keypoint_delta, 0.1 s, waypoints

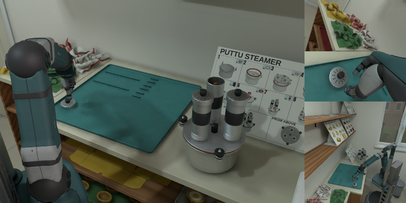R -352 706 1130, 1 100 -1, -8 1 100, 20, tips 15 22 124, 15 72 126, 6 43 74. Base. Camera 781, -1 56 83, 100 2 0

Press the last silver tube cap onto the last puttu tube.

R480509510501501497497501505t500499500i501501500m500500500 B500500500
